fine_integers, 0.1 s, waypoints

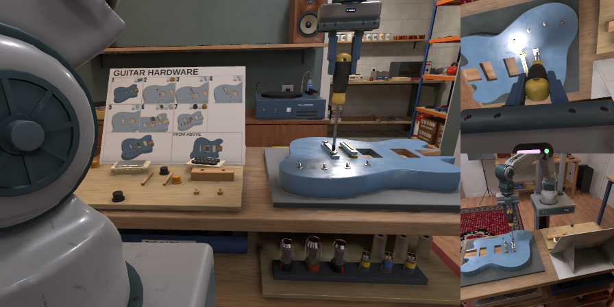R 522 -347 1119, -1 0 -100, 10 100 0, 31. Camera -96 -152 1134, 95 7 -31, 7 -100 -2
52229,-34706,111949,-1558,-31314,-9,3111

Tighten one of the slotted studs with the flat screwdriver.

52252,-34999,112136,6842,-30630,-141,2173
